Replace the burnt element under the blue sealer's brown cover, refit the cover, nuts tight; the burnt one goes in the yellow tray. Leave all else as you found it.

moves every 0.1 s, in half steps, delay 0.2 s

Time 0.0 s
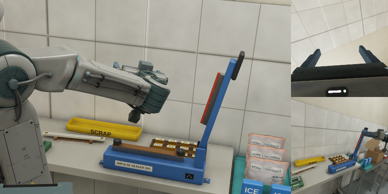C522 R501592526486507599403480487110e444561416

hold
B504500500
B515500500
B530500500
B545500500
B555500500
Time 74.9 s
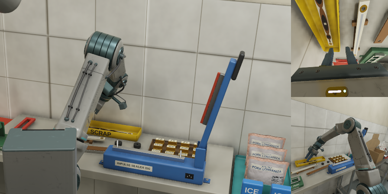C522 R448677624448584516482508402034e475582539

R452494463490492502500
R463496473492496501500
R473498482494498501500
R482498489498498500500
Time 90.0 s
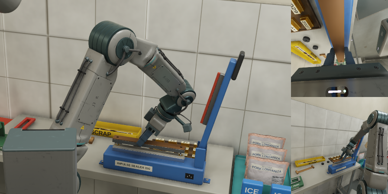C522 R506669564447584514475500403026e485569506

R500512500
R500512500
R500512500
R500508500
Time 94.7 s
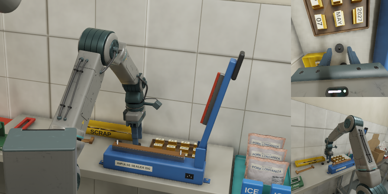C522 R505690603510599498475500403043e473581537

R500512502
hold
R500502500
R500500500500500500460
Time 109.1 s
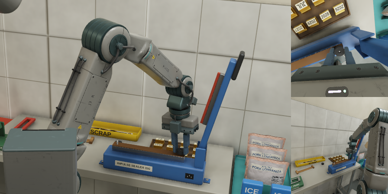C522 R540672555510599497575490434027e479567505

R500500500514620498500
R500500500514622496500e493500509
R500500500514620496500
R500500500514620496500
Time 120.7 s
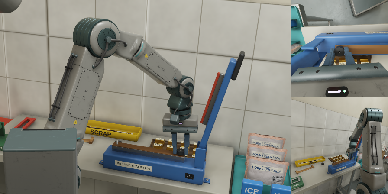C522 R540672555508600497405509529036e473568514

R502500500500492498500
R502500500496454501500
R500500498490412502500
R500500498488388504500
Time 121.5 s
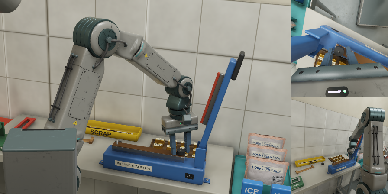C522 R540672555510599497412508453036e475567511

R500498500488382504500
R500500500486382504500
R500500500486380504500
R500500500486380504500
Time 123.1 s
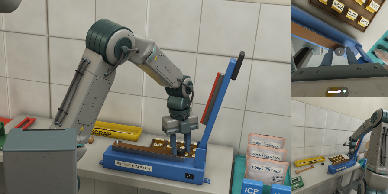C522 R540672555510599497590492542036e484567501

hold
hold
hold
hold
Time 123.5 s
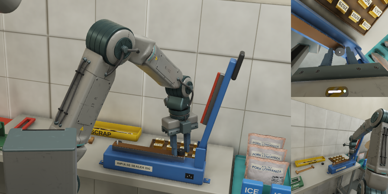C522 R540672555510599498589492545027e484567501

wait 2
R498500500504550499500
R498500500510598496500
R498500500514626496500
R500500500513628494500e489498508
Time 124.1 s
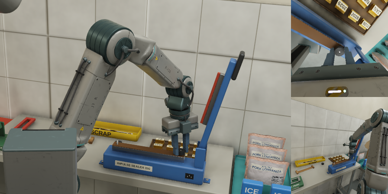C522 R540672555509600497596492525026e483567502

R500500500513628494500
R500500500514628496500
R500500500514628496500
R500500500514628496500
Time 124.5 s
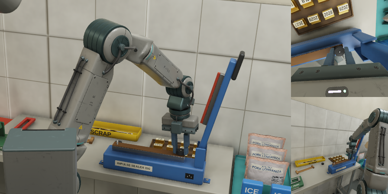C522 R540672555510599497580490441026e481567505

R498500500514628496500
R498500500514628496500
R498500500514628496500
R498500500515626496500
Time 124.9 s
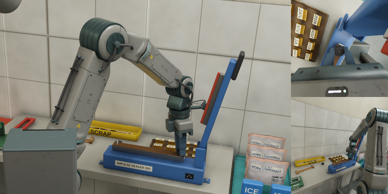C522 R540672555510599497505496400026e478567508

R500500500515626496500
R500498500515624496500e491498506
R500498500513604494500
R500498500511576494500
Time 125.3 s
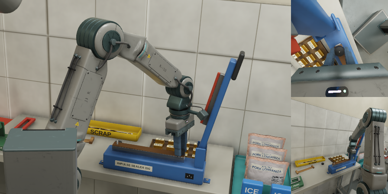C522 R540672555509600495427503432026e476568511

R500498500507544495500
hold
hold
hold
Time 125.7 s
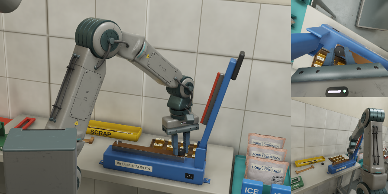C522 R540672555509600496405507470026e475568512

R500498498505524495500
R500498498507544495500
R500498498507550495500
R498498498506542497500
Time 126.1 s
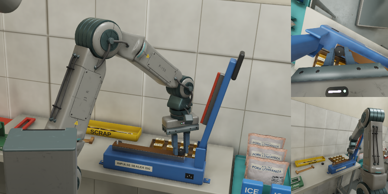C522 R540672555509600497403508478026e474567512

R498498500504528497500
hold
hold
hold
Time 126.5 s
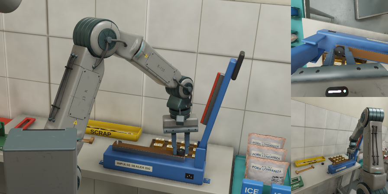C522 R541672555510599497400510501028e474567513

R498498498500504500512
hold
hold
hold
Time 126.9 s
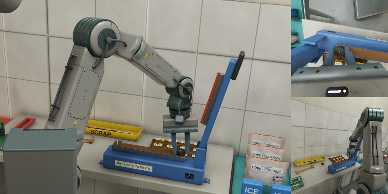C522 R540672555509600497400509502040e473567513

R502496500
R500486500
R500472502500500498503
R496456503
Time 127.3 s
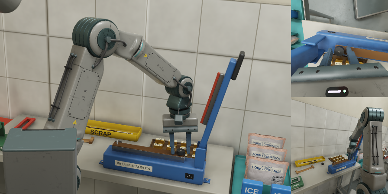C522 R540671555510599497401510503040e473567512

R484452515
R467460532
R446476553500496502500
R430488568500488502500
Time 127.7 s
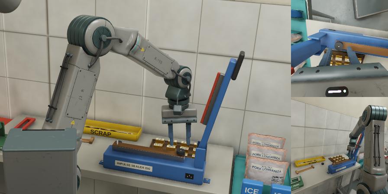C522 R537663558511599497401511503043e469565510

R423496575500462502500
R422500573500422502500
R426500570501392504500
R427500566499382504500
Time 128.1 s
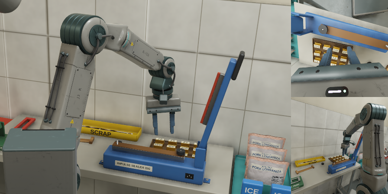C522 R523661572510600500403509476043e466565511

R430500568499382504500e508506511
R428502568497382505500
R429500566497382505500
R427500566496380503500
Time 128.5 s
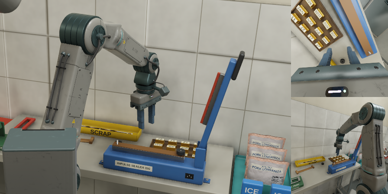C522 R508661586505600505451506413043e466566513

R429504566496380501500
R431512564496380501500
R438530556496382501500
R452552544496386499500e527528544
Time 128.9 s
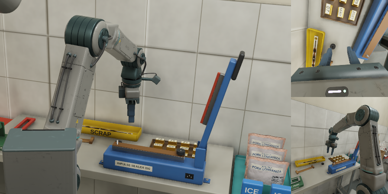C522 R494662599500600504532503405043e468569520

R468566529496394499500
R486568514498408498500
R495558505498428498500
R500546498500450498500
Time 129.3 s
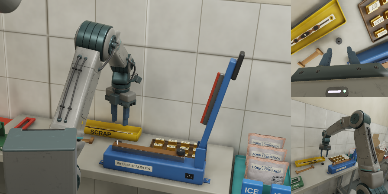C522 R487674606499600500587501451043e473575528

R500534500500470500500
R500522500500486500500
R500512500
hold
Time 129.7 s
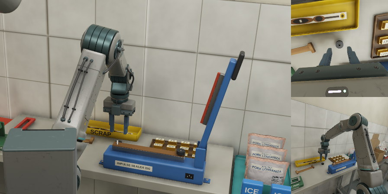C522 R486681606500600500597500475043e476577531

hold
hold
R500514500
R500530500
R500540498
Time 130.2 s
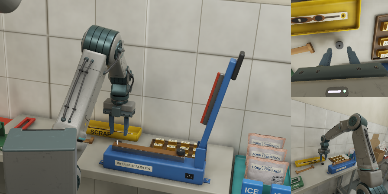C522 R486682606500600500597500475043e476577531

R500540498
R500534498
R500526500
R500518500
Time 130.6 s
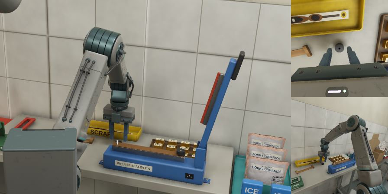C522 R486690605500600500597500475043e477580535

R500512500
hold
hold
hold
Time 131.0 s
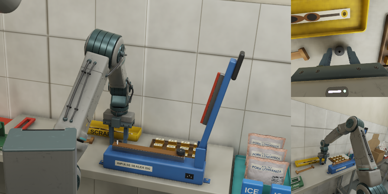C522 R486693605500600500597500475043e477581536

R500500500500500500460
R500500500500500500460
R500500500500500500472
hold
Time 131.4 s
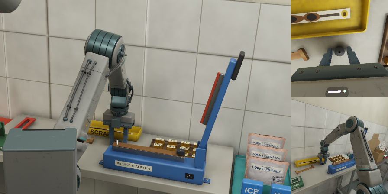C522 R486693605500600500597500475027e477581536

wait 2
R500490500
R500478500500496500500
R500456500500482500500
R500438500500462500500
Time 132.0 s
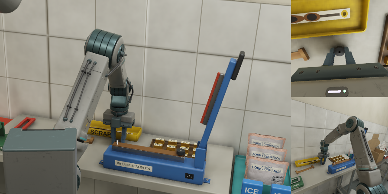C522 R486691605500600500597500475027e477580535

R500420500500430500500
R502410498500400500500
R501408492498384500500
R501410482498380500500e517478451
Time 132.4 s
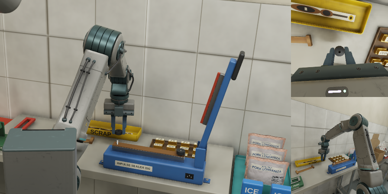C522 R486677605500600500598500520027e477576528

R500420462498380500500
R501434441500382500500
R500452425500382500500
R501468415498380500500
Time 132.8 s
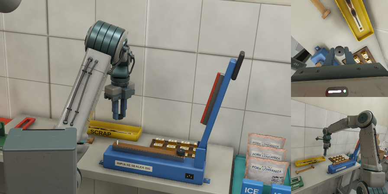C522 R487660598500600500552500585027e479570516

R502480409498380500500
R502486409498384500500
R501492419498396500500
R502498433498412500500
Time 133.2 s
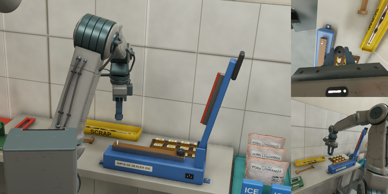C522 R487655581500600501473499596027e472563500

R500506449498438500500
R500512464498462500500
R501514482498482500500
R501512494
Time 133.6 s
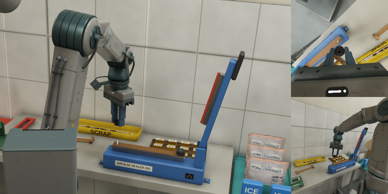C522 R487656570501600500433500574027e463560493

R500508500
hold
hold
hold
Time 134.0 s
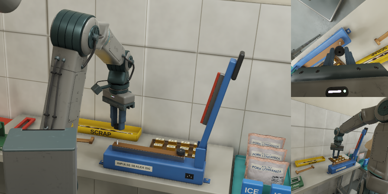C522 R487658569500600499431501572027e463561493

R500510500
R500520500e520504501
R500532500
R500536500
R498534500502498502500
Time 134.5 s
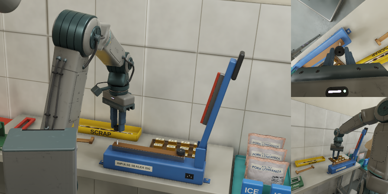C522 R487660569500600500431501572027e467561494

R500526500
R500518500500500500500
R500512500
R500510500
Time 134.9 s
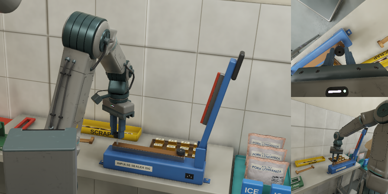C522 R487667569500600500430499572027e471562495

R500508500
R500508500
R500508500
hold
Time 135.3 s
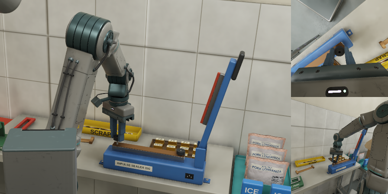C522 R487668569500600500431500572027e472563496

hold
hold
R500504500
R500508500
R500512500
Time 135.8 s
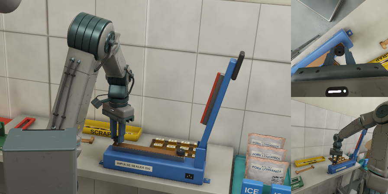C522 R487670569500600500430500572027e472563496

R502510500
R502508500
R500506500500508500500
R500506500500550500500
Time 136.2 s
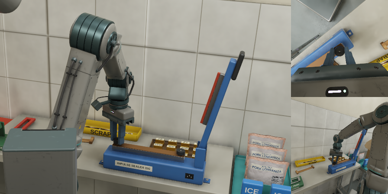C522 R487671569500600500430500572027e474563497

R500506500500596500500
R500506500500624500500
R500506500500630500500
R502506500500630500500
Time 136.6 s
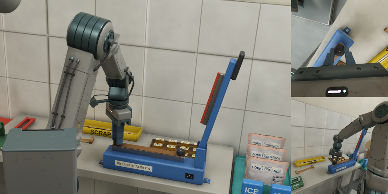C522 R487671569500600500477500597027e471563498

R502506498500630500500
R502506498500630498500
R502506498500632498500
R500506498500632498500
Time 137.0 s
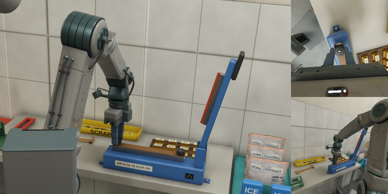C522 R487671569499600500561500579027e467562499

R500506498500630498500
R500506498500630498500
R500506498500630498500
R500506498500632500500e498500502
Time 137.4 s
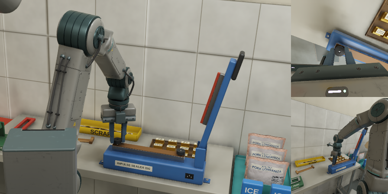C522 R487671569500600500600500502027e465562500

R500506498500632500500
R500506498500630500500
R500506498500630498500
R500506498500630500500
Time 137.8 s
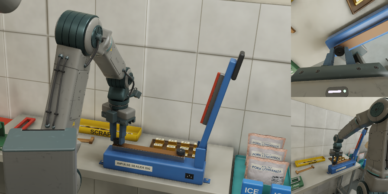C522 R487671569500600500564501423027e464562500

R500506498500632500500
R500506498500632500500
R500506498500630500500
R500506498500630500500
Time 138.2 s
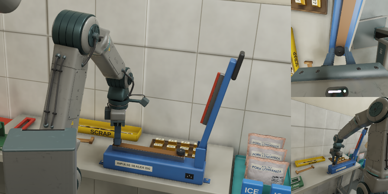C522 R487671569500600500480500402027e462562501

R500506498500626500500
R500506500500604500500
R500506500500576500510
R500506500500542500509
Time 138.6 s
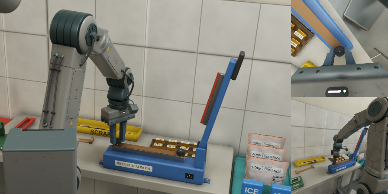C522 R487671569500600500414500448027e461562502

R500504500500518500500
hold
R498498500500492500500
R500498500500454500500e507500495
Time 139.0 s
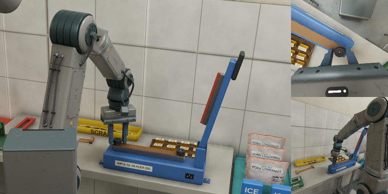C522 R487672569500600500406500466036e461562502

R500498500500412500500
R502500500500388500500
R500500500500382500500
R500500500500382500500
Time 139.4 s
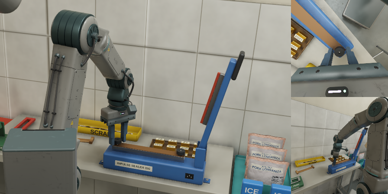C522 R487672569500600500434500425036e462562501

R500500500500382500500
R500500500500382500500
R500500500500382500500
R500498500500382500500
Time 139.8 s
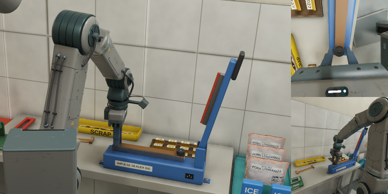C522 R487672569500600500509500400036e463562501

R500500500498382500500e514500496
R500500500498382500500
R502500500500382500500
R500500500500382500500
